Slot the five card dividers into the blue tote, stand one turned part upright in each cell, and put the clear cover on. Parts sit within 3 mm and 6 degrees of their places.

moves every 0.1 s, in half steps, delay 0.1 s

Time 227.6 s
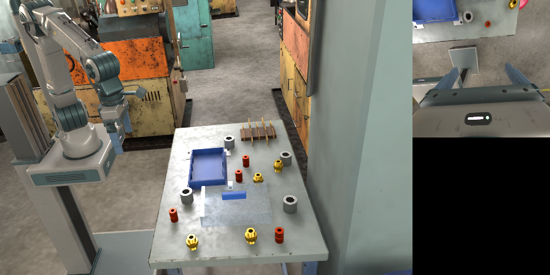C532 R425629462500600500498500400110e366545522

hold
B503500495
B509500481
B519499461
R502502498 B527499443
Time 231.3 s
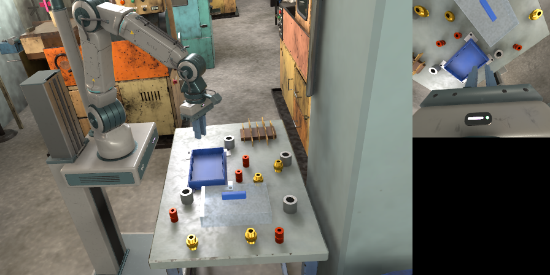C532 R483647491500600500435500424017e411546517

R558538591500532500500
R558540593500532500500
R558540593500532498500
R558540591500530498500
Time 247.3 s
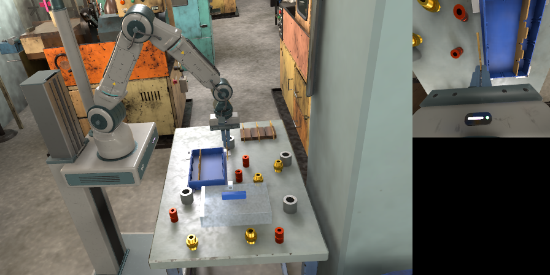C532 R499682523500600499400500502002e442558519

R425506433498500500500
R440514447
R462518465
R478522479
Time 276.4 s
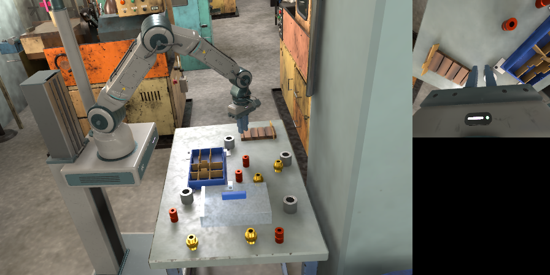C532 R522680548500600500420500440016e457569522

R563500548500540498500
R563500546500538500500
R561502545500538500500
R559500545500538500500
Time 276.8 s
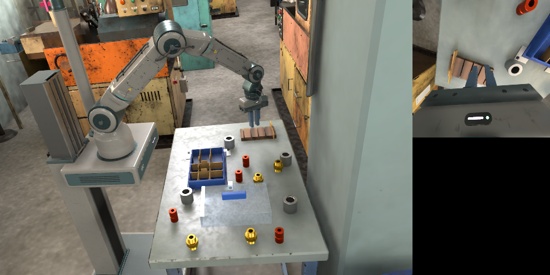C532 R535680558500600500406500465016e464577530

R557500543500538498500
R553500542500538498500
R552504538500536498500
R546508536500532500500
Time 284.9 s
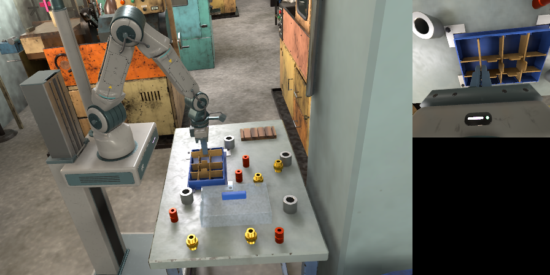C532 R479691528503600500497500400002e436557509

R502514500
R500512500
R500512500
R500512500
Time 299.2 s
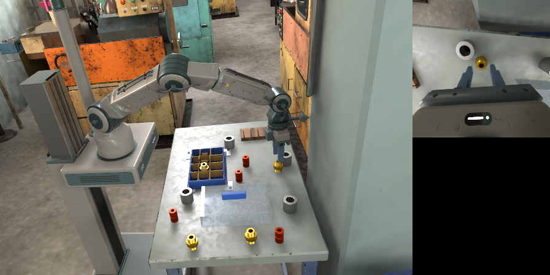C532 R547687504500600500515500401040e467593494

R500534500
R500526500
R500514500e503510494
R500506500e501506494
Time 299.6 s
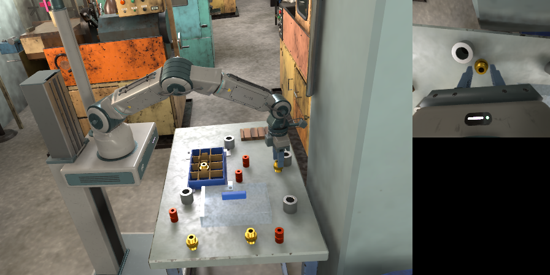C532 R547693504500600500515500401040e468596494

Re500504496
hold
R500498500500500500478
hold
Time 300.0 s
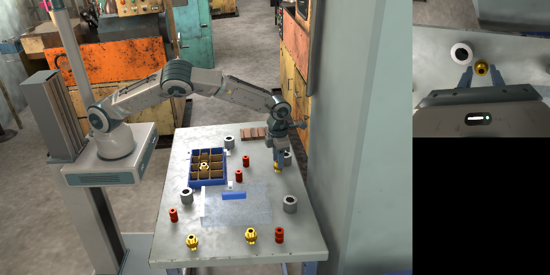C532 R547694504500600500515500401040e469596493

hold
hold
R500498500
R500486500500500500494
R496470502
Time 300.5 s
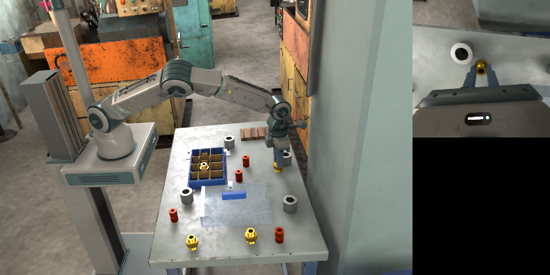C532 R547694504500600500515500401023e468596493

R477446505500502500500
R454434511500504500500
R427440518500506500500
R406458525500506500500
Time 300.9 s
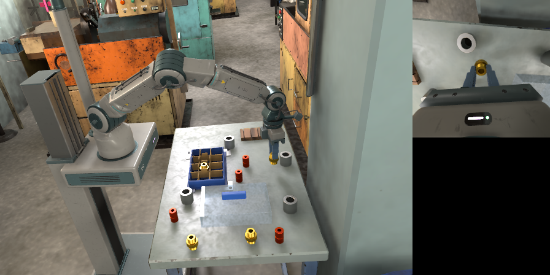C532 R539682506501600500512500401023e461584494

R392476528500508502500e431422502
R388484529500508502500
R388490527500508502500
R390490529502508500500
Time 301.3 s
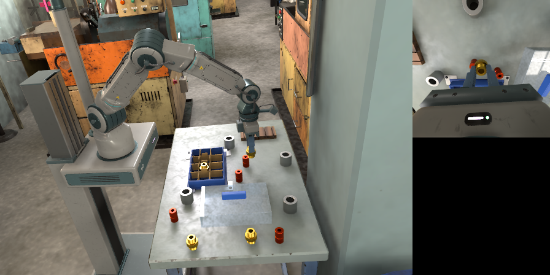C532 R520679511500600500508500400023e450572495

R390490529502508500500
R388490529500508500500
R390492527500508502500
R394496528500508502500e436458531
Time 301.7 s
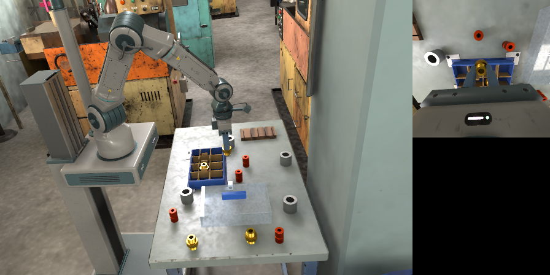C532 R498677516501600500502500400023e436560500

R409502524
R425508517500504500500
R452512513
R471514507
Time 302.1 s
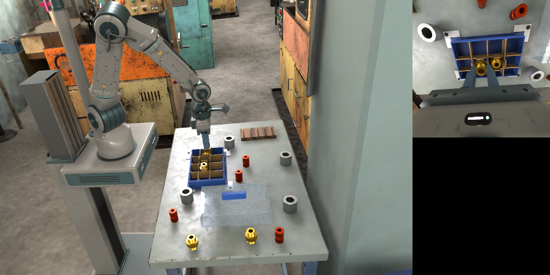C532 R480678521501600500498500400023e425552506

R488512503502500502500
R496506502
hold
hold
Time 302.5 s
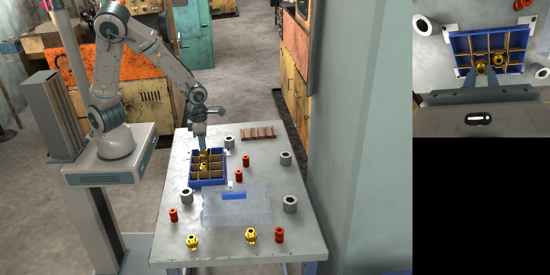C532 R478680521500600501498501400023e425552507

R500500500
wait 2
R500504500500502500490
R500510500
R500518500
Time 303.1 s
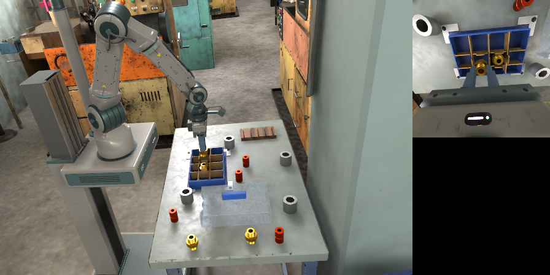C532 R478681521500600500498500400023e426552507

R500520500
R500522500
R500522502
R500526500
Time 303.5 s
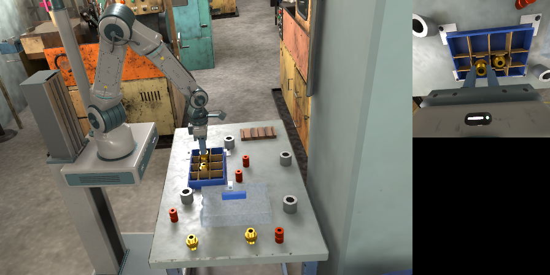C532 R478685521500600501497501400023e429554506

R500528500
R498528500
R498524500
R500516500
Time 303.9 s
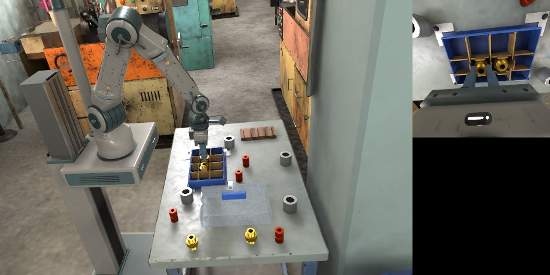C532 R478690521500600501497501400023e434557505

R500508500
hold
hold
R500500500498500500500
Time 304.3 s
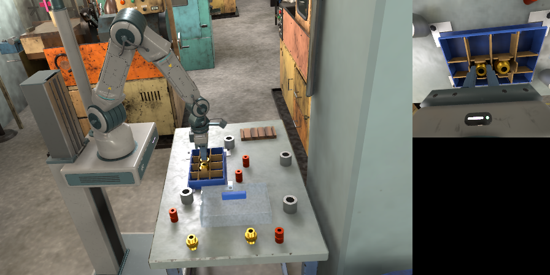C532 R478693522500600501497501400023e436558505

hold
hold
hold
R500500498500500500510
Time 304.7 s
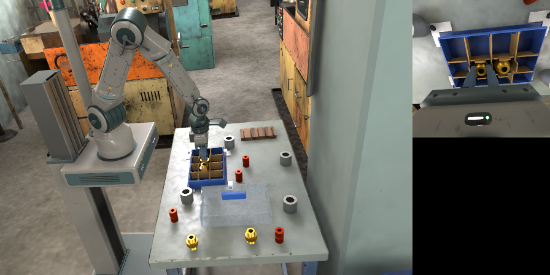C532 R478693522500600500497500400023e436558506

R500500500500500500503
R500488500
R498470500
R498458486
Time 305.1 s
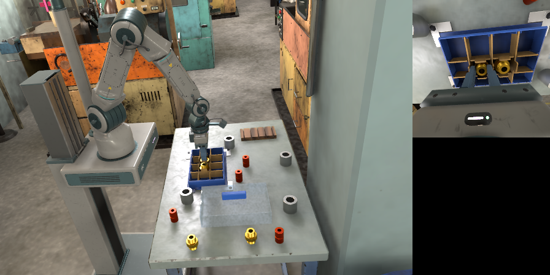C532 R478692521500600500497500400026e436558506

R496460461500502500500
R494472431502506500500e458490467
R491484404502514500500e461498457
R489492386500518500514e465502454
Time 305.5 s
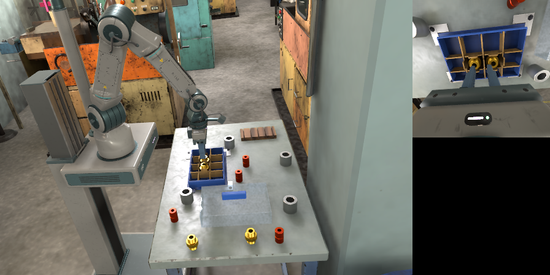C532 R477684512500600500494500400026e426554501

R488496382500520500500
R488498382500518500500
R488498382500518500500
R488498380498518500500
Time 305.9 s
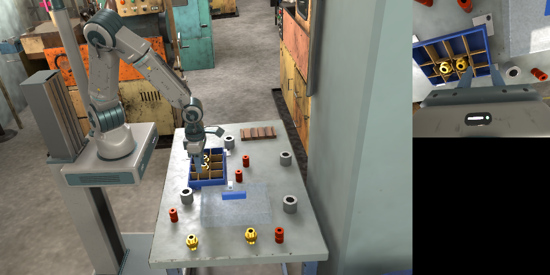C532 R475684492500600501483501402040e421555494

R488496382498518500500
R488498382498518500500e480520451
R488498382500518500500
R488498382500518500500
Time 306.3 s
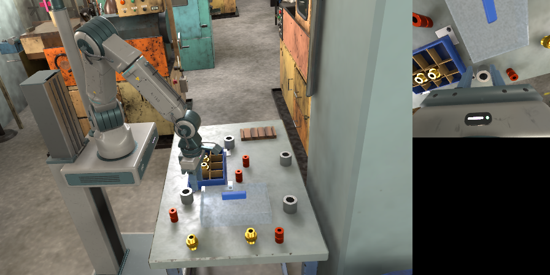C532 R473683468500600500471500404040e417558485

R488496382500520500500
R490498382498520500500
R488500382498520500500
R488504392498518500500e491538453
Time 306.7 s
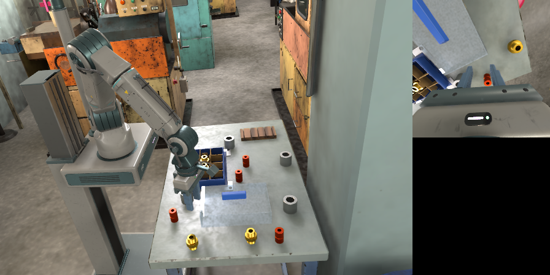C532 R471682444500600501458501409040e414564475

R491508406500516500500
R494514431500510500500
R497518455498506500500
R499516478
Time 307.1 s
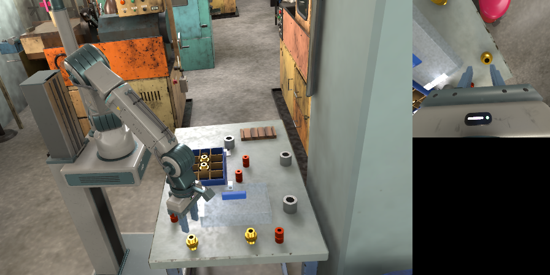C532 R469684424500600501448501414040e413572466

R499510492
hold
R500502500
hold
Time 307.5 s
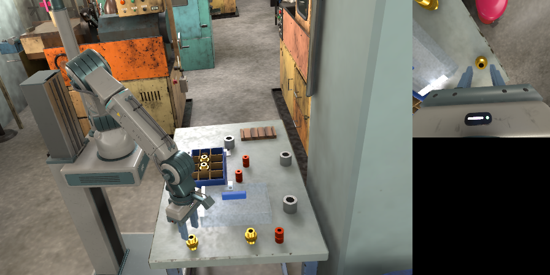C532 R469687421500600500448500415040e414574464

R500500500
hold
hold
R500510500
R500520500
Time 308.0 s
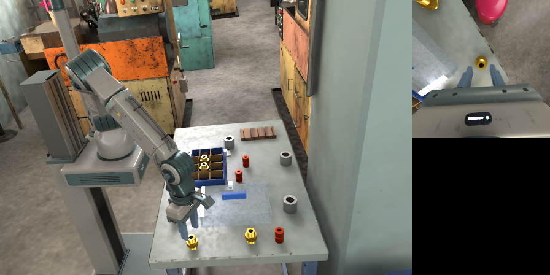C532 R469687421500600500448500415040e414574464

R500532500
R500534498
R500526500
R500514500
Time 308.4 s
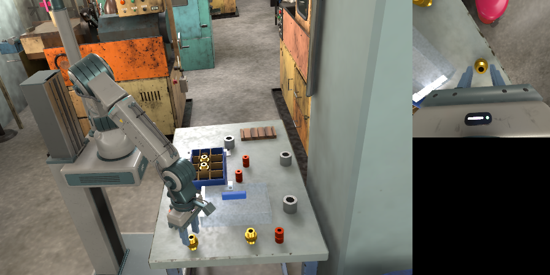C532 R469693421500600500448500415040e415577462

hold
R500502500
R500500500500500500478
hold
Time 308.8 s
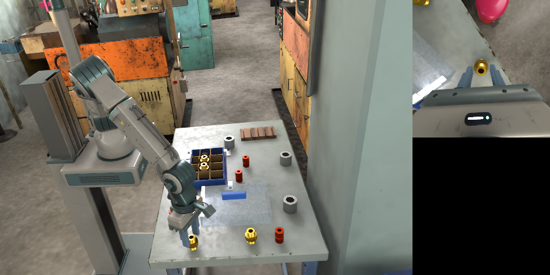C532 R469694421500600500448500415039e416577462

hold
hold
R500496500
R500484500500500500493
R502466504
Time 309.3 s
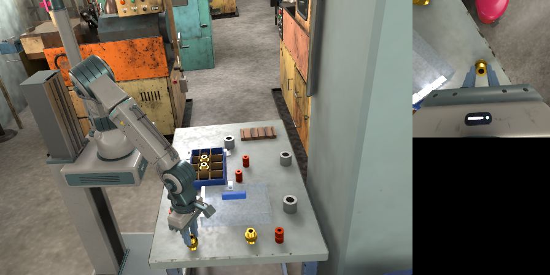C532 R469694421500600500448500415025e416577462

R504436517500506500500
R506418537500514500500
R508422567500520500500e489440559
R511446598502522500500e495444564
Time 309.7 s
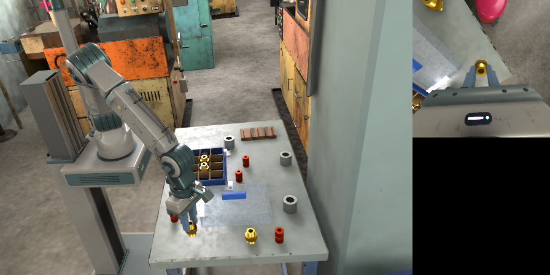C532 R469681426501600499442500418025e414570468

R513472614502522500500e505452565
R514490618500522500500e512460566
R516496621500522500500
R516498621500522500500
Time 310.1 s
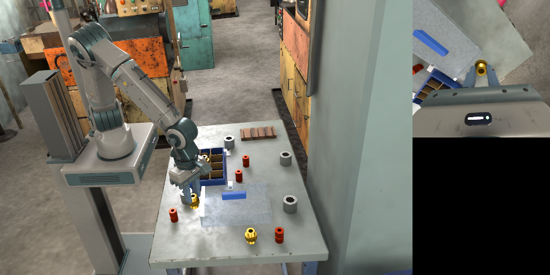C532 R472676448500600499430500428025e414560481

R514498620502522500500
R514500620502522500500
R514500618502522500500
R515502616500524500500
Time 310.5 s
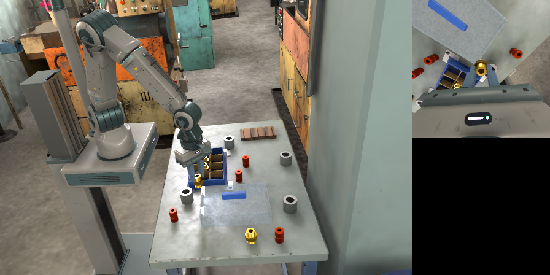C532 R474676473500600500420500440025e417554494

R512506604500522500500
R512510588500518500500e515496528
R507516557502510500500e515502510
R504518533e516504500
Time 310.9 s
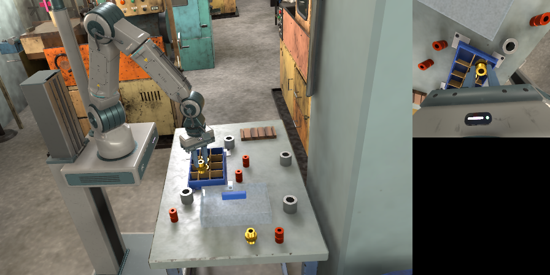C532 R477678493500600500413500451025e420552503

R502514514e512504497
R501508506500500500500
hold
hold
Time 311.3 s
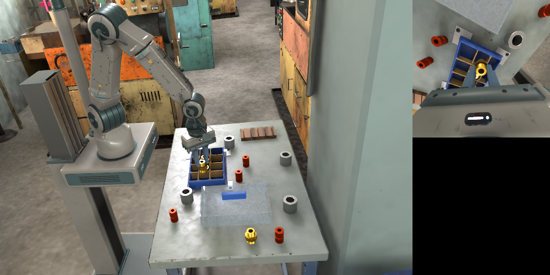C532 R477680496500600500412500452025e423552503

hold
R500504500
R500510500
R500518500
R498520500
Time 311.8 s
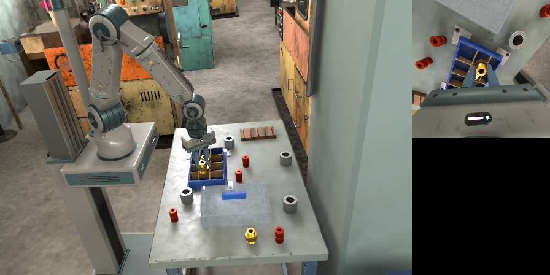C532 R477682496500600500412500452025e424553503

R498522500
R500522500
R502526500
R500528500
